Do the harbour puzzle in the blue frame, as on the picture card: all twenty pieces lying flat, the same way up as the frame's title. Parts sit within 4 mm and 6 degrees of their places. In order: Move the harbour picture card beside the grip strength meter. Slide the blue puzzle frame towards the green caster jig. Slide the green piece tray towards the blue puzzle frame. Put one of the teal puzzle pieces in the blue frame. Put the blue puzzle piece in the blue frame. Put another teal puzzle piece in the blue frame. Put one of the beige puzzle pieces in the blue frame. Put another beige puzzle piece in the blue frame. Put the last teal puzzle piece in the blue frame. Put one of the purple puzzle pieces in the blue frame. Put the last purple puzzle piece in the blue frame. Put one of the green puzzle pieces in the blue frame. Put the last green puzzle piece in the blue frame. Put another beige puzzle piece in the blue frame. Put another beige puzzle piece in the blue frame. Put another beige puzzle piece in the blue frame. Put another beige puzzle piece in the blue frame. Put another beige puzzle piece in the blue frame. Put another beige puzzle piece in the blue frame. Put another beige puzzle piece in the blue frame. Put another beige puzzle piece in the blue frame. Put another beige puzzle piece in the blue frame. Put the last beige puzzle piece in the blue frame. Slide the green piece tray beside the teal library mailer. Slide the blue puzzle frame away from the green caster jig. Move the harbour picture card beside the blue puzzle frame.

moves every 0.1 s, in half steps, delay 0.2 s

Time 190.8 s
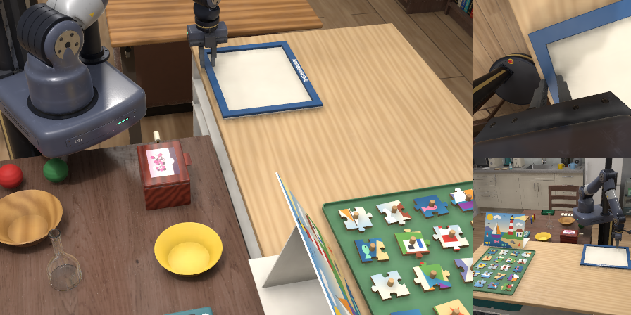C542 R486751634501600500597499524022e453622598

hold
R499498498499500503515
R499498498499500503509
hold
hold
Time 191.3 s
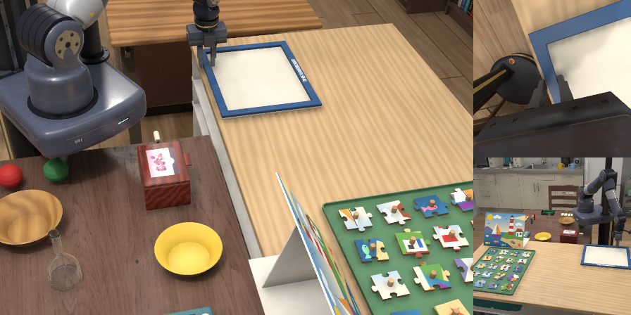C542 R486751634500600500597500524031e454622598

R499492498
R499476498
R503460492500498500500
R510448482500494500500
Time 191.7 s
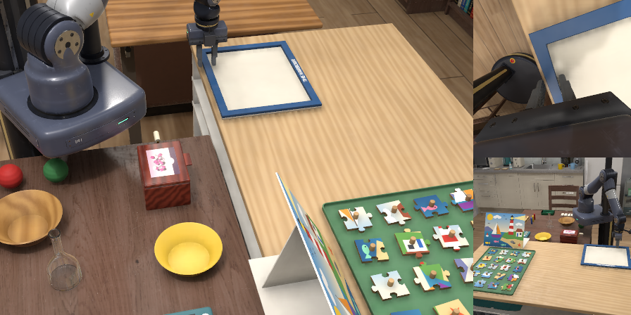C542 R486750634500600499597500524031e454622598

R522450466499490498500
R535462447497484497500
R549476428495478498500
R562484413495472498500
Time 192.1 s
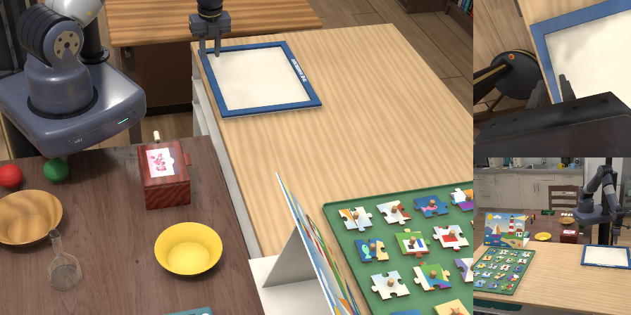C542 R491739627501600498595500532031e452614590

R567490402492468497500
R567492400492468497500
R567494402494468496500
R569496401495468494500
